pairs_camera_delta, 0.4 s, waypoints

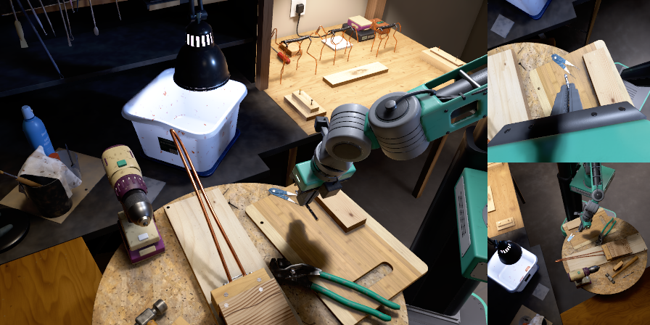R 134 78 886, -15 48 86, 92 -25 30, 5. Camera 726, 1 -74 -67

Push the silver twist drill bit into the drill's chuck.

position x=+0 y=-13 z=-11 rotation rx=+0.1 ry=+0.3 rz=-0.3 grip=-5
